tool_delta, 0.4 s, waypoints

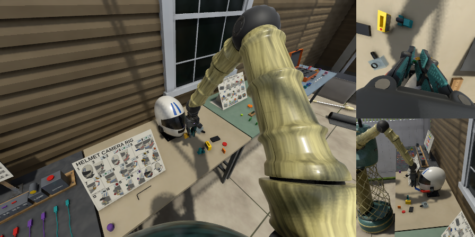R 90 703 677, 0 100 1, -94 1 -34, 15. Base. Head -15 40. Camera 1686, 0 64 77, 100 0 0

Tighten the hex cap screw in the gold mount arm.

R495488500500500402501 B500500500
